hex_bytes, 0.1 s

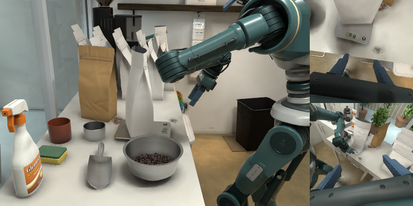R 363 55 1280, -70 56 -43, -67 -32 68, 110. L 161 388 1051, -47 88 3, 6 0 100, 65. Camera 527, 1 36 93, 100 -2 0

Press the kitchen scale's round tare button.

8008008008008008000007FD8037EE8008008005CE
